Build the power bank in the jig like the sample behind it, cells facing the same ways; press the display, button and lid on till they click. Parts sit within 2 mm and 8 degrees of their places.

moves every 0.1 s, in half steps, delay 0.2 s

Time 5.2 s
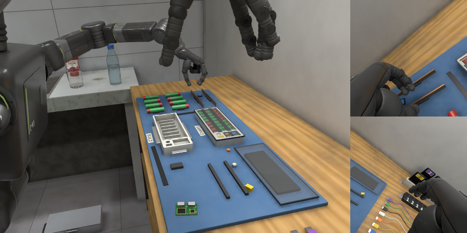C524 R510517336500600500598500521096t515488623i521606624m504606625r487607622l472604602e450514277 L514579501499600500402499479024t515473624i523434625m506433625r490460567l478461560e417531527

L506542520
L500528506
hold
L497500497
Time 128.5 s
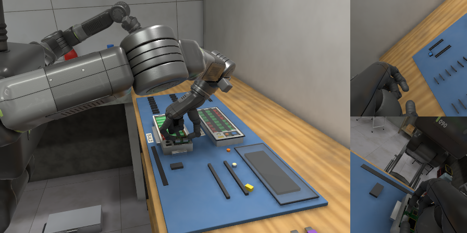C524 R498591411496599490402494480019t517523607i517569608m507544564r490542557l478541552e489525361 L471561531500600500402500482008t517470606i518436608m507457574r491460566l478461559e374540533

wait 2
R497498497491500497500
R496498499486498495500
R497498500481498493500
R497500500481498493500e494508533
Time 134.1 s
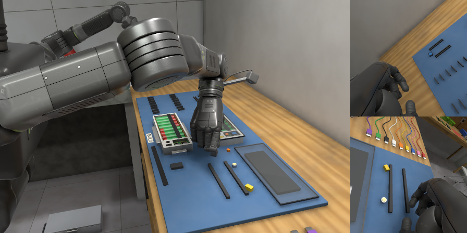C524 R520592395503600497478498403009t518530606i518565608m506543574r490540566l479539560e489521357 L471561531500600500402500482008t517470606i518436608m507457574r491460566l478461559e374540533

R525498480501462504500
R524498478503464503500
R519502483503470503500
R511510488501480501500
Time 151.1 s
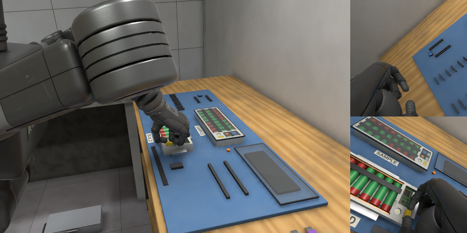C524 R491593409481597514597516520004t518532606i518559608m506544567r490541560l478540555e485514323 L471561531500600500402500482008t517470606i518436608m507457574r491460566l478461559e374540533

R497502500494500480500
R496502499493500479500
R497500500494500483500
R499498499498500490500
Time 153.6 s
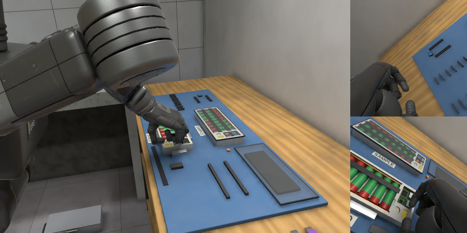C524 R490592408497600508598502520009t518530606i518564607m506543573r490540565l479539559e485511329 L471561531500600500402500482008t517470606i518436608m507457574r491460566l478461559e374540533

R475514454491494497500i500501500
R485514475494498497500
R494508489
hold
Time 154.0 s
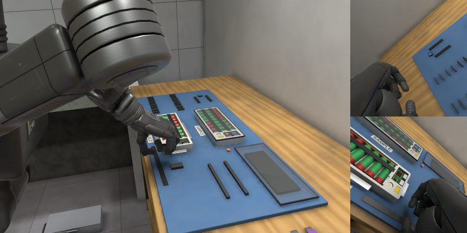C524 R484594397499600501597500524009t518530606i518564608m506543574r490540566l479539560e483509324 L471561531500600500402500482008t517470606i518436608m507457574r491460566l478461559e374540533

hold
hold
R500510497501498501500
R501520496
R501526496
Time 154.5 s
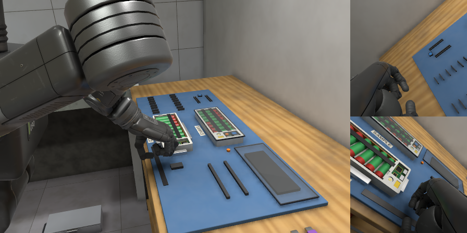C524 R483595396500600500597500524009t518530606i518565608m506543575r490540566l479539560e484510324 L471561531500600500402500482008t517470606i518436608m507457574r491460566l478461559e374540533

R500524497
hold
R497504497
hold
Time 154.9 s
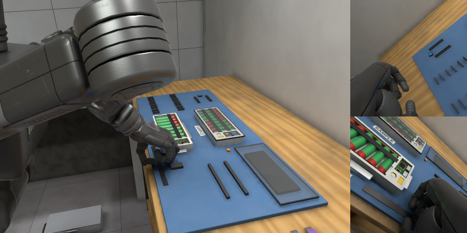C524 R484600396500600500597500525009t518530606i518565608m506543575r490540566l479539560e485514325 L471561531500600500402500482008t517470606i518436608m507457574r491460566l478461559e374540533

hold
Rt500505500i500496501
hold
hold
Ri501495500
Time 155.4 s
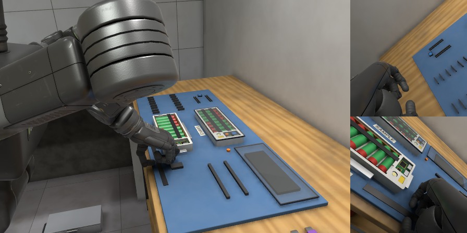C524 R484600396500600500597500525008t518530606i518564607m506543575r490540566l479539560e485514325 L471561531500600500402500482008t517470606i518436608m507457574r491460566l478461559e374540533

R497500497i501495500
Rt500501500i501495500
Rt500502500i500495500
Rt500502500i500495500
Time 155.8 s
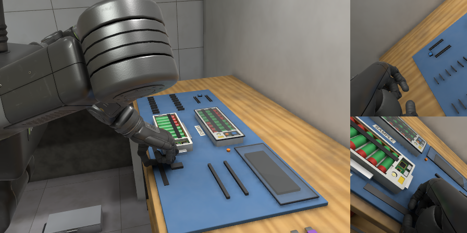C524 R484600396500600500597500524002t518535606i518560608m506543575r490540566l479539560e485514325 L471561531500600500402500482008t517470606i518436608m507457574r491460566l478461559e374540533

Rt500499499i500499499
Rt500500498i500498498m500500498r500501498l500500498
Rm500500497r500500497
Rt500503499m500500497r500500497l501500497
Ri500498500m500500497r500500497
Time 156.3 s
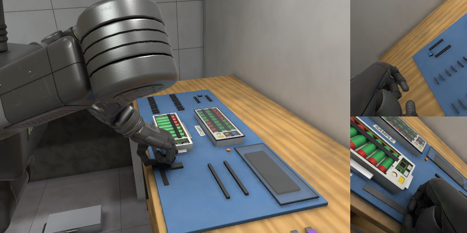C524 R484600396500600500597500525001t517534606i518558607m507543574r490540566l479539559e485514325 L471561531500600500402500482008t517470606i518436608m507457574r491460566l478461559e374540533

Rm500500497l501501498
Rr500501498
R499498499l500501499
hold
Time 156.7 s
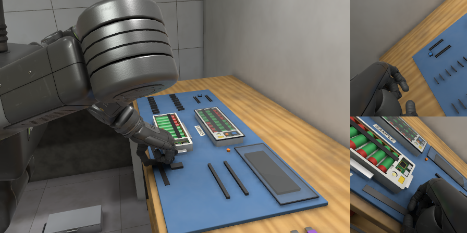C524 R484600396500600500597500525001t517535606i518558608m507543570r490540562l479539556e485514325 L471561531500600500402500482008t517470606i518436608m507457574r491460566l478461559e374540533

R497498497
hold
R499494499
R500486497
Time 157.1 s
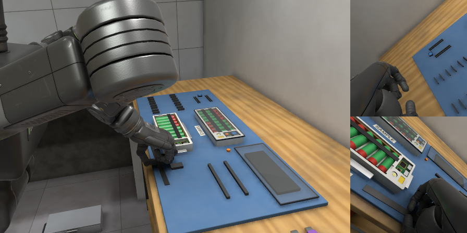C524 R484600396500600500597500525001t517535606i518558608m507543569r490541561l479540555e485514325 L471561531500600500402500482008t517470606i518436608m507457574r491460566l478461559e374540533

R500476497
R499468499
R499464504
R500460520500500497500
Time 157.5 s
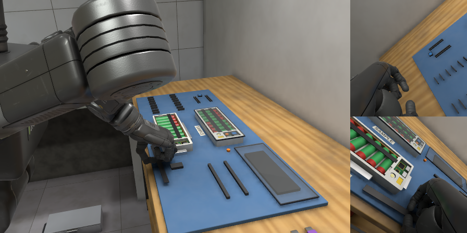C524 R484598395500600500597500525001t517535606i518558608m507543569r490541561l479540555e485512324 L471561531500600500402500482008t517470606i518436608m507457574r491460566l478461559e374540533

R502458541500502494500
R504470573500502492500
R506486600500502492500e508488619
R506498614501502490500e506498629
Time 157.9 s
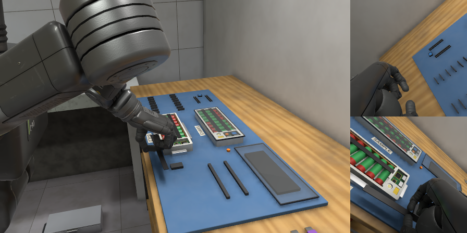C524 R484590400501600500597499524001t517535606i518558608m507543569r490541561l479540555e483507326 L471561531500600500402500482008t517470606i518436608m507457574r491460566l478461559e374540533

R506500614503504489500e499506624
R508500610501504487500e492510618
R505498602501502490500e486516606
R503504575501502493500e496530574
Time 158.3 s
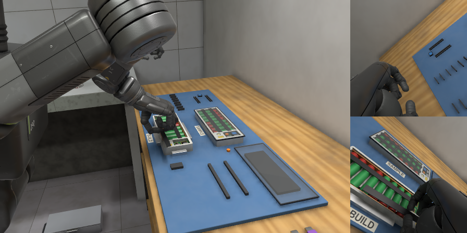C524 R486589422508600500597492522001t517535606i518558608m507543569r490541561l479540555e484507351 L471561531500600500402500482008t517470606i518436608m507457574r491460566l478461559e374540533

R502512544501500496500e508542541
R502510516501500496500e509534517
hold
hold
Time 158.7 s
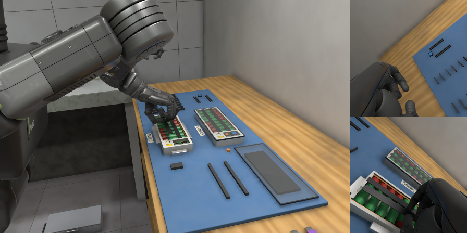C524 R487590438513599499597487521001t517535606i518558608m507543569r490541561l479540555e483512366 L471561531500600500402500482008t517470606i518436608m507457574r491460566l478461559e374540533

hold
hold
R499502499
R499506499499502501500e504514504
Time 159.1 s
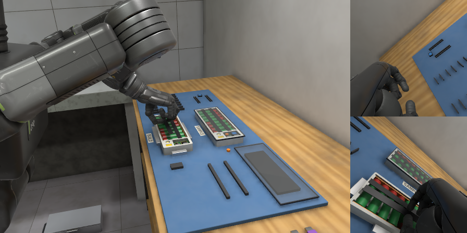C524 R487591439514599500597486521001t517535606i518558608m507543569r490541561l479540555e484514366 L471561531500600500402500482008t517470606i518436608m507457574r491460566l478461559e374540533

R497510497497502500500e506524508
R497510497e506526508
R499508499e506524506
R499504499e507524501
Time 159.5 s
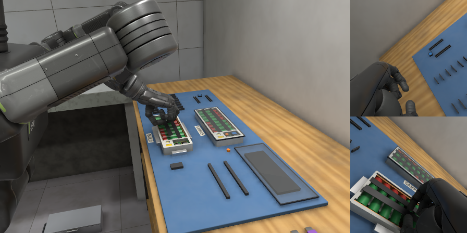C524 R487592438514599499597487520001t517535606i518558608m507543569r490541561l479540555e485516367 L471561531500600500402500482008t517470606i518436608m507457574r491460566l478461559e374540533

R499502499e508524497
R497500500t501502499i501497498m500501499e507522498
R499500501e504524504
R499500501
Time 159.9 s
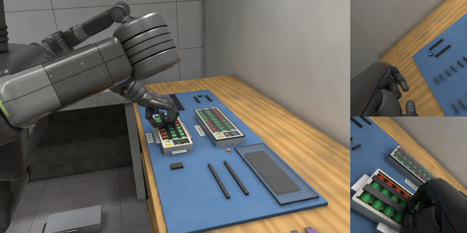C524 R487594439514599499597486520001t517535606i518558608m507543569r490541561l479540555e486521367 L471561531500600500402500482008t517470606i518436608m507457574r491460566l478461559e374540533

R499500499
R497500497
R496500496
R493500496499500501500
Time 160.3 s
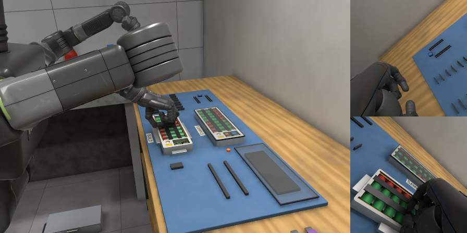C524 R487594439514599499597486520001t518535606i519557607m507544568r490541561l479540555e487523367 L471561531500600500402500482008t517470606i518436608m507457574r491460566l478461559e374540533

R494502497499500504500
R497502497497500514500
R500502497496502524500
R503500497496502518500t500501500
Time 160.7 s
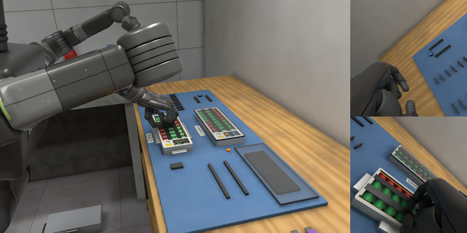C524 R486594439513599498597488520001t518535606i519558608m507544568r490541561l479540555e487524367 L471561531500600500402500482008t517470606i518436608m507457574r491460566l478461559e374540533

R503500497499500510500
hold
hold
hold
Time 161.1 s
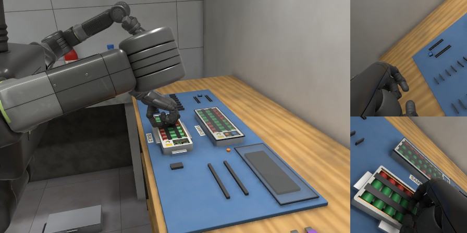C524 R486595439501600496598500520001t518535606i519557607m507544568r490541561l479540555e488525364 L471561531500600500402500482008t517470606i518436608m507457574r491460566l478461559e374540533

R499498499t500501500i500499500
Rt500501500i500501500
Rt500499500
Rt500498500i500502500
Rt500497500i500503500
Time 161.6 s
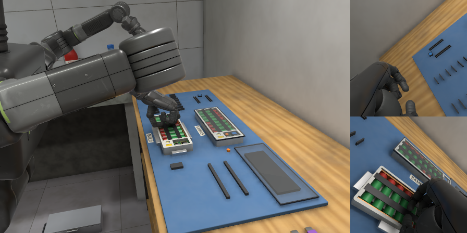C524 R486595439501600496598500520001t518534606i519557607m507544568r490541561l479540555e488525364 L471561531500600500402500482008t517470606i518436608m507457574r491460566l478461559e374540533

R500496497t500496500i499504500
R506486494500498500500i499504500
R515478487500496500500
R539476468501488499500m500500503r500500502l500500502
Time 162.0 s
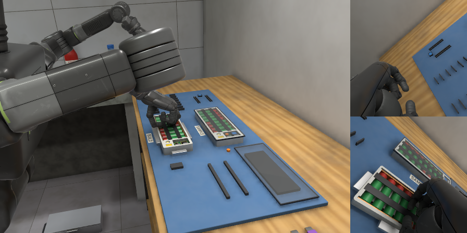C524 R486595439501600496598500520005t518532606i519560607m507544568r490541561l479540555e488525364 L471561531500600500402500482008t517470606i518436608m507457574r491460566l478461559e374540533

R563482449503480497500i500501501m500499504r500499503
R581490436504474499500m500499505
R585494435504472499500r500500502l500500502
R587498436504472496500r500500502
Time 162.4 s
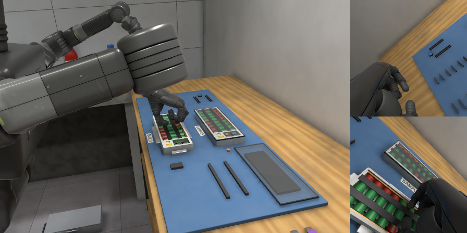C524 R494591434502600497596499527008t518530606i518563607m507544570r490541563l478540557e490523353 L471561531500600500402500482008t517470606i518436608m507457574r491460566l478461559e374540533

R587498436504472496500
R587498436506472497500m500500501l500499501
R588498435506472497500
R584500436503472497500
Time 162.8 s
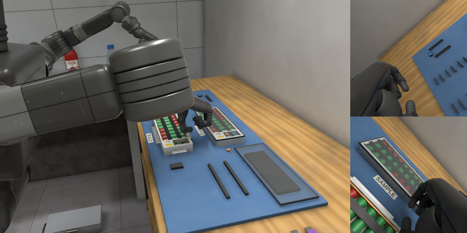C524 R512591421504600500589497546008t518530606i518563608m507543573r490540565l478540558e490525332 L471561531500600500402500482008t517470606i518436608m507457574r491460566l478461559e374540533

R577502441503474497500
R550514460503484497500
R525524480501492499500
R506518494
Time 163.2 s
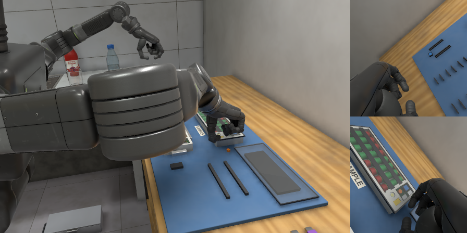C524 R529591409505600503578494562008t518530606i518563608m507543574r490540566l478539559e487528317 L471561531500600500402500482008t517470606i518436608m507457574r491460566l478461559e374540533

hold
hold
hold
hold
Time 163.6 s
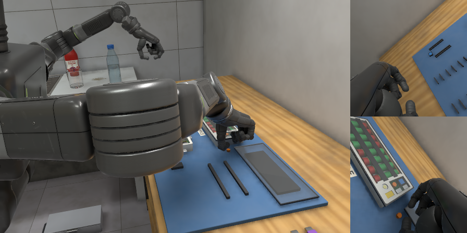C524 R532595406505600504576494564008t518530606i518563608m507543574r490540566l478539559e487531315 L471561531500600500402500482008t517470606i518436608m507457574r491460566l478461559e374540533

R496500499503498497500
R493502502504496496500
R490510502506496494500
R489516503506496494500
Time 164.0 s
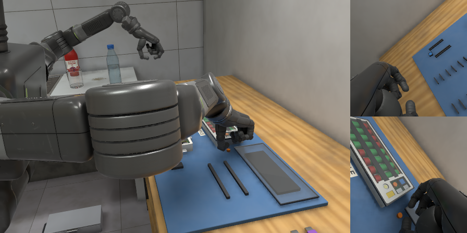C524 R532595407506600505575492565008t518530606i518563608m507543574r490540566l478539559e487531315 L471561531500600500402500482008t517470606i518436608m507457574r491460566l478461559e374540533

R492520500506496497500
R497516500
R499508499501500499500
R499502499
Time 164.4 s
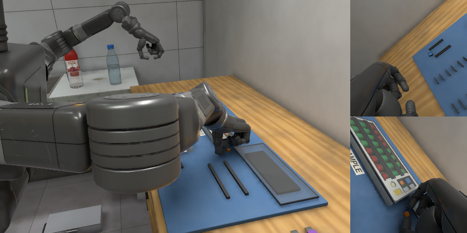C524 R531598407509599509573488567008t518530606i518563608m507543574r490540566l478539559e487534313 L471561531500600500402500482008t517470606i518436608m507457574r491460566l478461559e374540533

hold
hold
Rt500505500i500495500
hold
Ri501495500
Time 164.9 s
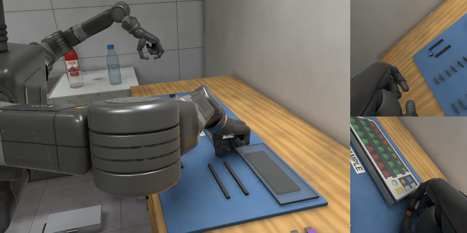C524 R531599407509599509573487567008t518530606i518563608m507543574r490540566l478539559e487535313 L471561531500600500402500482008t517470606i518436608m507457574r491460566l478461559e374540533

Rt500502500i501495500
Ri501495500
Rt500502500i500495500
Rt500498499i500499499l501500500
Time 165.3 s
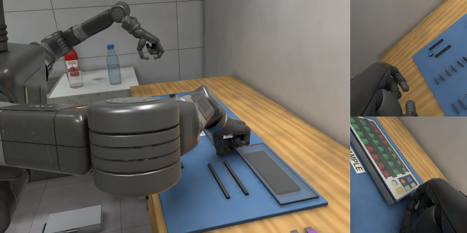C524 R531599407509599509573487567000t518535606i519557608m507543574r490540566l478539559e487535313 L471561531500600500402500482008t517470606i518436608m507457574r491460566l478461559e374540533

Rt500501499i500498498m500500498r500500499l501500499
Rm500500497r500500497l501500497
Rt500503499i500498499m500500497
Rt500502499m500500497r500500497
